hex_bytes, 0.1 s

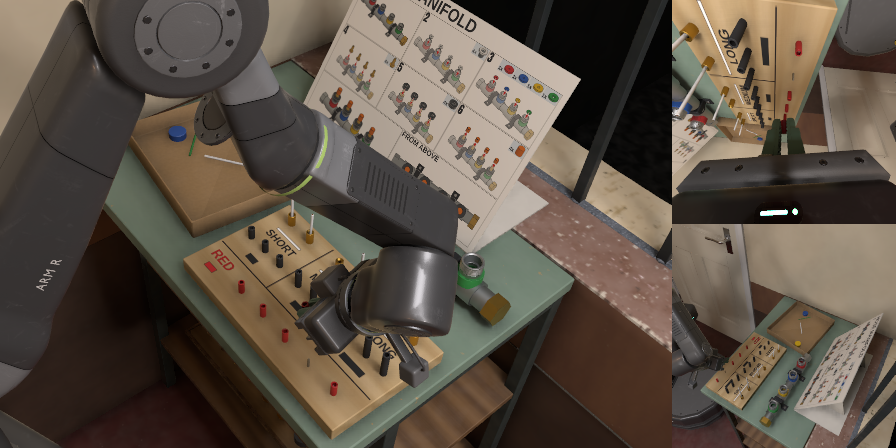R 20 732 563, -40 77 49, -67 12 -73, 8. Base. Camera 855, 5 72 70, 100 -7 0

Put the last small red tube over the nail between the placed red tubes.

89C82C83B80C7708A0FFF800800800
